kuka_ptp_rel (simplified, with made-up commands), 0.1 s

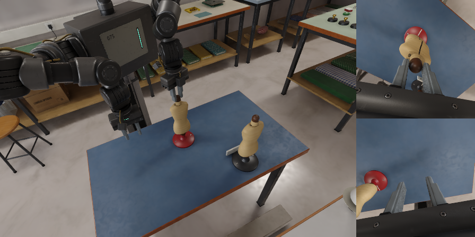R joints 115 35 -117 128 -68 9 20, 430 -241 252, 0 0 -100, -35 -94 0, 41. L joints 132 -8 -130 107 -35 29 -158, 449 -1 299, 0 0 -100, 2 100 0, 27. Torso joints 768. Base. Camera 947 -413 809, -55 44 -71, 70 70 -11

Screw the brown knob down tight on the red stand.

R: PTP_REL {A1 -0.03, A2 0.01, A3 -0.02, A4 -0.11, A5 0.00, A6 0.03, A7 -0.11}
L: PTP_REL {A1 -0.12, A2 -0.17, A3 0.03, A4 -0.17, A5 -0.11, A6 0.24, A7 0.28}
L: GRIP(39.9)
